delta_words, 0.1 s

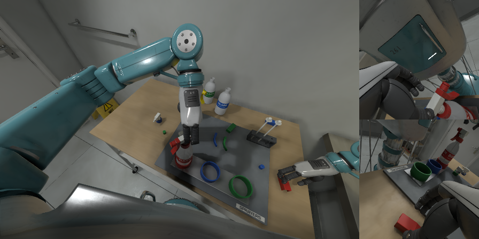R 444 522 101, -4 98 -20, -98 0 18, 47, tips 15 16 125, 21 77 125, 4 78 126. L 21 306 195, 0 100 0, -15 -1 99, 38, tips 16 -21 124, 21 -73 125, 4 -73 125. Base. Camera 1397, 0 78 62, 100 0 0

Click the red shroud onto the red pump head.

R left 1 down 24 tipaway 0 close 8t500505500i500495500m500495500 L right 0 open 1t500500500i499500500m500501500
